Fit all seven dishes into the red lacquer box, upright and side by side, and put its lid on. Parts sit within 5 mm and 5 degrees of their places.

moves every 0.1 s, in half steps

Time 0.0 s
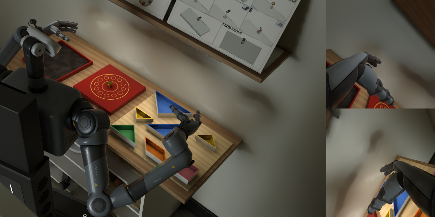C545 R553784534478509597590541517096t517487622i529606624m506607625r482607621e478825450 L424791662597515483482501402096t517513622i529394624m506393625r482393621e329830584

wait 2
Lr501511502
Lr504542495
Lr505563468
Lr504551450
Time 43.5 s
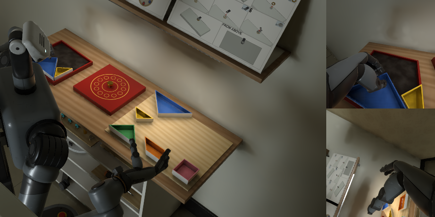C545 R515750455513486598595530491096t517487622i529606623m506607625r482607621e420812409 L396833670554584489495490401020t516472623i525435625m506435625r487460567e332788568

L592480447502510499500e501506493
L604486444500512500500
L612490446500512500500
L615492454501510497500
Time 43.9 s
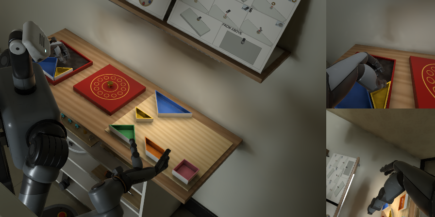C545 R515750455513486598595530491096t517487622i529606623m506607625r482607621e420812409 L419830658553584486487491401020t516472623i525435625m506435625r487460567e334791568

L618492455501510497500
L615494454500510500500
L612494451500510500500
L609494446502510499500
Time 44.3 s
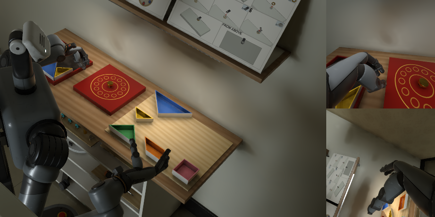C545 R515750455513487598595530491096t517487622i529606623m506607625r482607621e420812409 L444829648552583482480492402020t516472623i525435625m506435625r487460567e343798574

L608494437502510499500
L603496433500510500500e549526523
L600496426500510500500e550526521
L595496421501508497500e552528515
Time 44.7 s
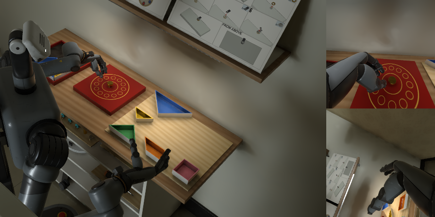C545 R515750455513487598595530491096t517487622i529606623m506607625r482607621e419812409 L467828633551584479473492404020t516472623i525435625m506435625r487460567e354804579

L590498415501508497500
L586498410500510500500
L579498405500510500500
L574498400502510499500
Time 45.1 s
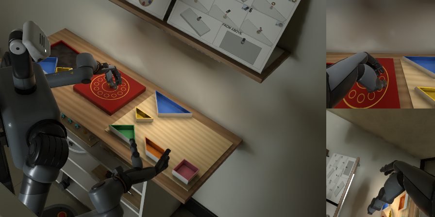C545 R515750455513487598595530491096t517487622i529606623m506607625r482607621e420812409 L485827613550584476467493406020t516472623i525435625m506435625r487460567e366811580

L568498396501510497500
L564498394499510498500e553522490
L558500390500510500500e553518490
L554502390500510500500e552520484
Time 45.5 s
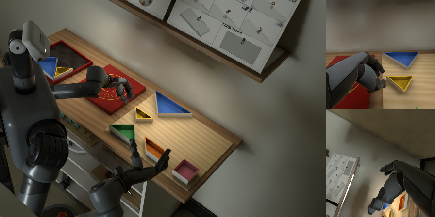C545 R515750455513487598595530491096t517487622i529606623m506607625r482607621e419811409 L498827589548584474460494408020t516472623i525435625m506435625r487460567e378816578

L554502390499512498500e559520479
L559500392499512498500e565518478
L565502396500512500500e574514478
L572502401500512500500e582510476
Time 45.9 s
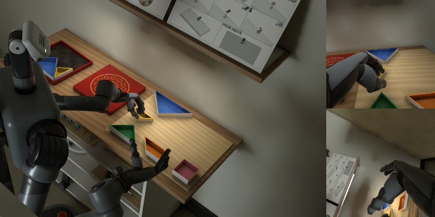C545 R515750455513487598595530491096t517487622i529606623m506607625r482607621e419811409 L512828566546584470453495412020t516472623i525435625m506435625r487460567e392820573

L579504405499512498500e585506473
L582504407501512497500e588500471
L586504410502510499500e591492472
L587504414500510500500e596478492
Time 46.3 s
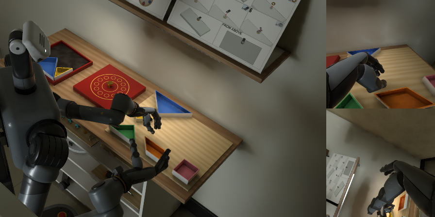C545 R515750455513487598595530491096t517487622i529606623m506607625r482607621e420812409 L530829546544584467446496416020t516472623i525435625m506435625r487460567e412820568

L590504415499512498500e602460513
L592506418499512498500e608442526
L594508419499510498500e613428523
L592508423499510498500e604430499
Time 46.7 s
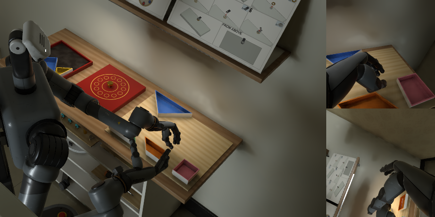C545 R515750455513487598595530491096t517487622i529606623m506607625r482607621e419812409 L551830527542583464439497421020t516472623i525435625m506435625r487460567e436808571

L584510429499508498500e581446466
L573514434499508498500e563460446
L555516449499508498500
L541514465
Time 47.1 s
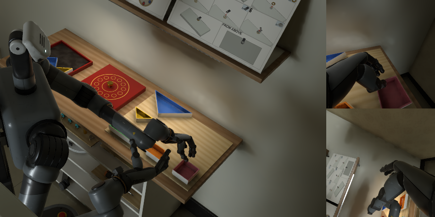C545 R515750455513486598595530491096t517487622i529606623m506607625r482607621e419812409 L565833514540583462434497425020t516472623i525435625m506435625r487460567e451798561

L522512481
L510510493
hold
L501502502500502500500
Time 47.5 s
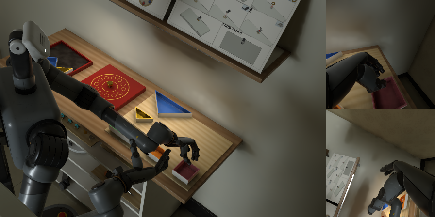C545 R515750455513486598595530491096t517487622i529606623m506607625r482607621e420812409 L567835512540583462434497425020t516472623i525435625m506435625r487460567e453797557

hold
hold
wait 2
L498506501
L499512503500498500500
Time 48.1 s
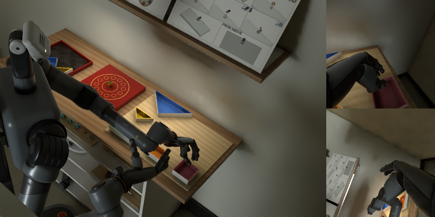C545 R515750455513486598595530491096t517487622i529606623m506607625r482607621e420812409 L567835512540583461434497425020t516472623i525435625m506435625r487460567e453797558

L499522503
L499528503
L499530503
L500528500
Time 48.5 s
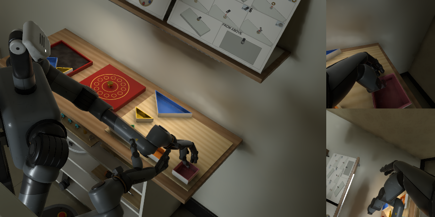C545 R515750455513486598595530491096t517487622i529606623m506607625r482607621e420812409 L567841513540583462434497425020t516472623i525435625m506435625r487460567e452798556

L498522501e503496501
L500512500e505492506
L501506502e504496505
hold
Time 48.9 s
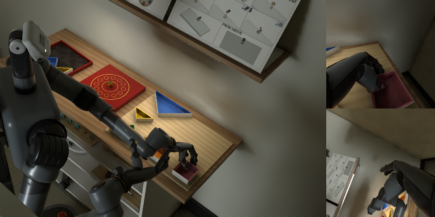C545 R515750455513487598595530491096t517487622i529606623m506607625r482607621e419812409 L567844513540583462434497425020t516472623i525435625m506435625r487460567e452797557

hold
L500498500
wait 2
L499500503
hold
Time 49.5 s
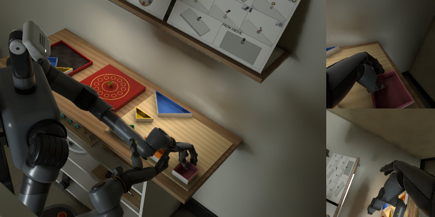C545 R515750455513486598595530491096t517487622i529606623m506607625r482607621e420812409 L567844513540583462434497425020t516472623i525435625m506435625r487460567e452797557

hold
hold
Lt501496500i500505500m500506499
hold
Li500505500m500505500
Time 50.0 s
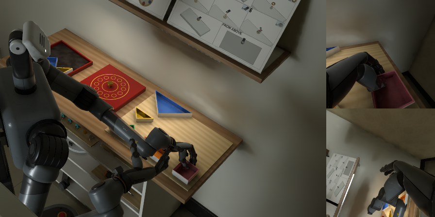C545 R515750455513486598595530491096t517487622i529606623m506607625r482607621e420812409 L567844513540583462434497425012t517468623i525440625m506440624r487460567e452797557

Lt500497500i500505500m500504500
Lt500497500i500505500m500504500
Lt500497500i500505500m500505500
Lt500497500i499506500m500505500
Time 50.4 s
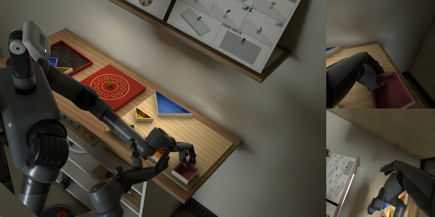C545 R515750455513486598595530491096t517487622i529606623m506607625r482607621e420812409 L567844513540583462434497425004t517465623i524445625m506445625r487460567e452797557

Lt500497501m500505500
Lt500497501m500501500
Lt501493498i500505498m500503498
Lt503477490i499512494m500510494r500500497
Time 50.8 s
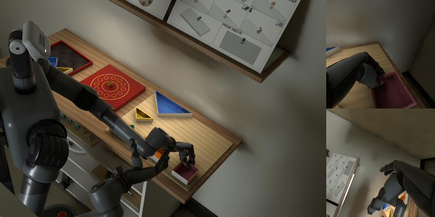C545 R515750455513486598595530491096t517487622i529606623m506607625r482607621e420812409 L567844513540583462434497425000t517464624i524448625m506447624r487460567e452797557

Lt505465480i498519490m500517489
L500496500t506463478i498521489m500518489r500500497
L500490500t506463479i498522489m500519489r500500497
L500478500r500500497
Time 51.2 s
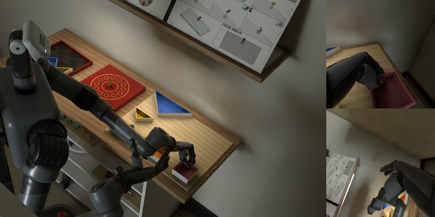C545 R515750455513486598595530491096t517487622i529606623m506607625r482607621e420812409 L567843513540583462434497425000t517462623i524448625m506448624r487460562e452797557

L498468501r500500497
L495458504m500518489r500500497
L488452512500498500500
L475452526500496500500r500499498
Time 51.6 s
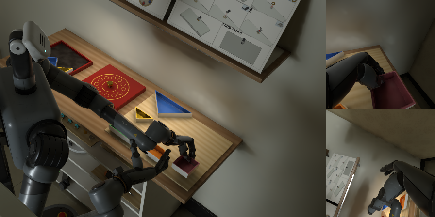C545 R515750455513486598595530491096t517487622i529606623m506607625r482607621e420812409 L565834515541583462435497424000t516462623i524449625m506449624r487460559e452797560

L460458541500494500500e478510551
L446466559500492500500
L432478575499490503500r500499499
L420486587499490503500
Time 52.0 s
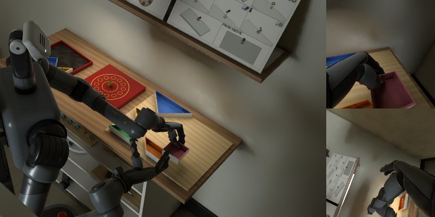C545 R515750455513486598595530492096t517487622i529606623m506607625r482607621e420812409 L552827529543583465440497420000t516462623i524449625m506449624r487458558e443801573

L416488589500490500500e424522572
L414490590500488500500e420516569
L414492590500488500500e416512560
L414494590499488503500e411508556
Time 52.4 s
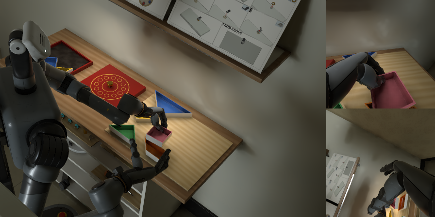C545 R515750455513486598595530492096t517487622i529606623m506607625r482607621e420812409 L534825548546583469447497415000t516462623i524449625m506449624r487458557e426806587

L414494590499488503500e407500551
L413496592501488502500e402494549
L416496593500488500500e400486546
L419496594500488500500e397478540
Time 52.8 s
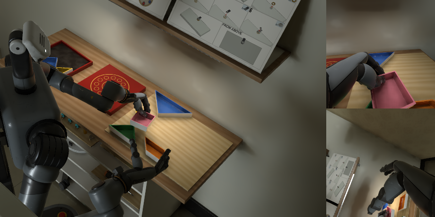C545 R515750455513486598595530492096t517487622i529606623m506607625r482607621e420812409 L516824568549583473455497411000t516462623i524449625m506449624r487458557e404804598

L422496597500488500500e399470535
L426498600501488502500e402462531
L430498604501488502500e406456525
L435498604498488501500e411450518
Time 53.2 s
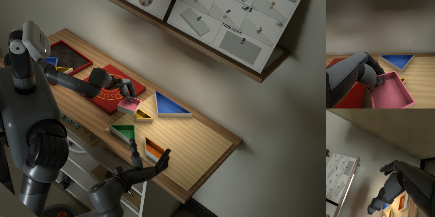C545 R515750455513486598595530492096t517487622i529606623m506607625r482607621e420812409 L500823590550583477463497407000t516462623i524449625m506449624r487458557e383796604

L435500604498488501500e413446513
L434500603500488500500e418442508
L432500604502488499500e423442501
L429500601500488500500e428444493
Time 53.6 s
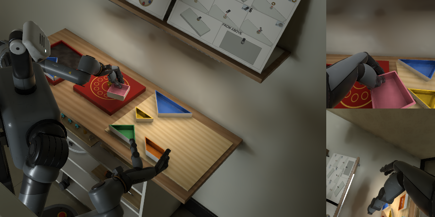C545 R515750455513486598595530492096t517487622i529606623m506607625r482607621e420812409 L485823613552583481471497404000t516462623i524449625m506449624r487458557e364784606

L424502596501488502500e426448484
L418502593501488502500e433456476
L414502588500488500500e436464468
L409504583500488500500e435468462
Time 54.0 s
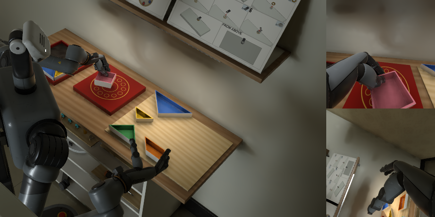C545 R515750455513486598595530492096t517487622i529606623m506607625r482607621e420812409 L467824633554583485479496402000t516462623i524449625m506449624r487458557e349774601

L407504578500488500500e443472461
L402506573500488500500t507463478r500499499e446476457
L399506571501488502500e451476457
L398506569501488502500e459478460
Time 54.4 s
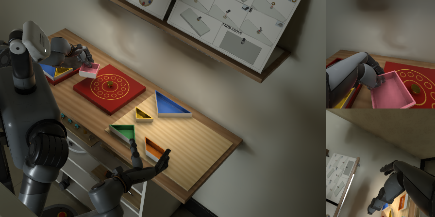C545 R515750455513486598595530491096t517487622i529606623m506607625r482607621e420812409 L445825649554583490488496401000t517462623i524448625m506448624r486457556e337768591

L398508569500486500500e466498456
L403510571500486500500e474522455
L406512576500488500500e485530463
L416514576500490500500e494516483
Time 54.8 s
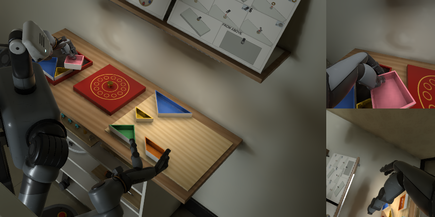C545 R515750455513486598595530491096t517487622i529606623m506607625r482607621e420812409 L424828665556583495497496400000t517462622i524448625m506448624r486457556e331770583

L427516570500490500500e498494501
L442516559501490502500
L457514545501492502500
L474512528
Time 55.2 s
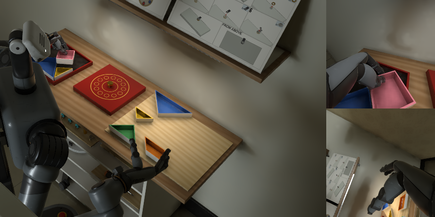C545 R515750455513487598595530491096t517487622i529606623m506607625r482607621e420812409 L413831677555583498502496400000t517462622i524448625m506448624r486457556e332769584

L488510512
L496506502
L500502500
hold
hold
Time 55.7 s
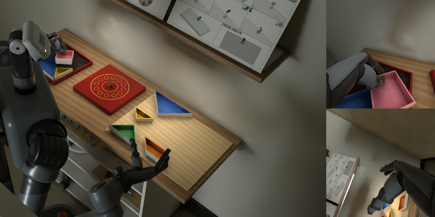C545 R515750455513487598595530491096t517487622i529606623m506607625r482607621e420812409 L412832678555583499503497400000t517462622i524448625m506448624r486457556e332769584

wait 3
L500500496
hold
L499498498
hold
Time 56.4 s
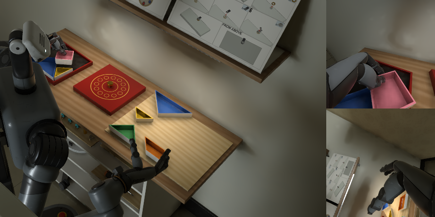C545 R515750455513487598595530491096t517487622i529606623m506607625r482607621e420812409 L412832677555583499503497400000t517462622i524448625m506448624r486457556e332770584

hold
L500504500502498499500
L499510503504498500500
L499516503506498499500
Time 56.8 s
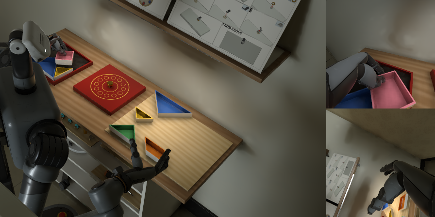C545 R515750455513487598595530491096t517487622i529606623m506607625r482607621e420812409 L412833678555583500504498400000t517462622i524448625m506448624r486457556e332772583

L501522502506496499500
L501528502506496499500
L500532500
L502530499
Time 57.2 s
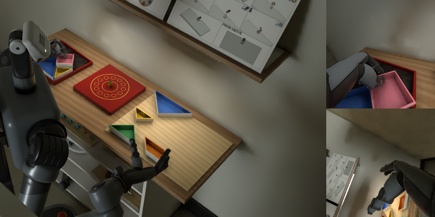C545 R515750455513487598595530491096t517487622i529606623m506607625r482607621e420812409 L412839678556583505506502400000t517462622i524448625m506448624r486457556e334780580

L499526498
L499518498
L499514498
L499510498
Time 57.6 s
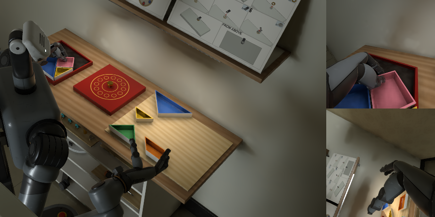C545 R515750455513487598595530491096t517487622i529606623m506607625r482607621e420812409 L412844678556583505506502400000t517462622i524448625m506448624r486457556e335783580

L499506498
hold
hold
L500502500500500500500t504480492i499512495m500509495
L500500500t499500500i500501500m500501500
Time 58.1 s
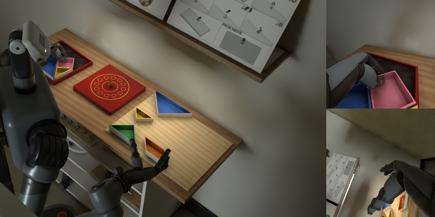C545 R515750455513486598595530491096t517487622i529606623m506607625r482607621e420812409 L412845678556583505505503400000t517462623i524448625m506448624r486457556e336784579

Lt500501500i500499500m500499500
Lt500501500i500499500m500499500
Lt500501499i500498499m500498499
Lt500502500i500497500m500497500
